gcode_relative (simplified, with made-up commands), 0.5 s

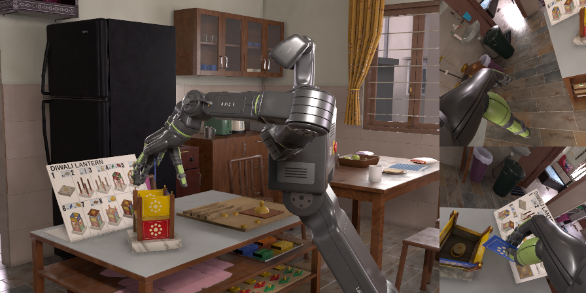R 582 -120 281, 5 2 -100, 92 39 5, 0, tips 15 38 124, 24 52 125, 6 53 125, -10 42 56, -22 42 51. L 314 399 326, 0 0 -100, -100 0 0, 96, tips 15 12 123, 21 -106 124, 4 -106 125, -13 -107 122, -28 -104 102. Base. Camera -218 1554 574, 31 -94 -12, -95 -31 1

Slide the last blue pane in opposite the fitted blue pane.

T1 G91 G1 X12.4 Y106.9 Z-7.8 A-0.5 B-0.9 C10.5 S0.0
T2 G91 G1 X-0.2 Y0.8 Z-0.2
